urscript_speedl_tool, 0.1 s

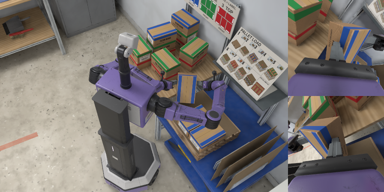R 377 1519 1250, -55 56 62, 83 42 35, 0. L 211 1526 1264, 72 43 54, 69 -38 -61, 0. Base. Camera 1705, -1 80 60, 100 2 0

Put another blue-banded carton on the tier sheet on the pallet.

speedl(in_tool([-0.071, -0.025, -0.027, -0.27, 0.05, 0.42]), a=5) # right
rq_move(241) # right
speedl(in_tool([-0.024, -0.005, 0.010, -0.40, -0.29, 0.10]), a=5) # left
rq_move(254) # left
set_base([0.000, 0.000, 0.00])
